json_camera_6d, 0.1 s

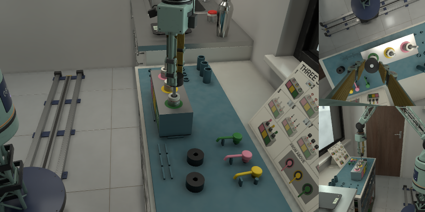R 53 -107 963, 1 82 57, 35 -53 77, 54. Base. Camera 716, 0 -81 -58
{"arm": {"position": [0.053, -0.107, 0.963], "rotation": [-0.935, -0.194, 0.297, 0.355, -0.532, 0.769], "gripper": 0.054}, "base": [0.000, 0.000, 0.000]}

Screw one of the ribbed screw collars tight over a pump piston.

{"arm": {"position": [0.050, -0.103, 0.975], "rotation": [-0.939, -0.204, 0.278, 0.344, -0.546, 0.763], "gripper": 0.044}, "base": [0.000, 0.000, 0.000]}
